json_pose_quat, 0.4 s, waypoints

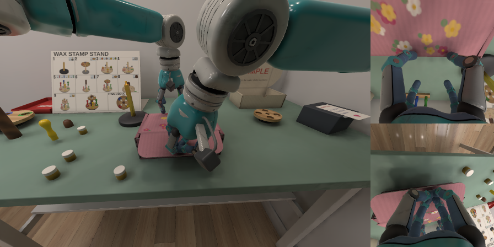R 373 0 930, 24 30 -92, 60 70 38, 0, tips 0 -4 119, 5 0 122, 0 5 121, -6 0 121. L 588 18 942, 15 -1 -99, -72 68 -11, 78, tips 0 45 123, 46 0 123, 0 -46 123, -46 0 123. Base. Head -3 30. Camera 165 -5 1109, 86 -5 -50, -5 -100 0
{"right": {"position": [0.373, 0.000, 0.930], "rotation": [0.064, 0.342, 0.919, 0.185], "gripper": 0.000, "thumb": [0.000, -0.004, 0.119], "index": [0.005, 0.000, 0.122], "middle": [0.000, 0.005, 0.121], "ring": [-0.006, 0.000, 0.121]}, "left": {"position": [0.588, 0.018, 0.942], "rotation": [0.067, -0.396, 0.915, -0.032], "gripper": 0.078, "thumb": [0.000, 0.045, 0.123], "index": [0.046, 0.000, 0.123], "middle": [0.000, -0.046, 0.123], "ring": [-0.046, 0.000, 0.123]}, "base": [0.000, 0.000, 0.000], "head": [-0.053, 0.524]}

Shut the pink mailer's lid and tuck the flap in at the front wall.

{"right": {"position": [0.378, 0.000, 0.897], "rotation": [0.177, 0.313, 0.904, 0.233], "thumb": [0.000, -0.008, 0.120], "index": [0.006, 0.000, 0.123], "middle": [0.000, 0.005, 0.120], "ring": [-0.007, 0.000, 0.122]}, "left": {"position": [0.589, 0.017, 0.931], "rotation": [0.070, -0.398, 0.914, -0.038], "gripper": 0.086, "thumb": [0.000, 0.053, 0.124], "index": [0.047, 0.000, 0.123]}}
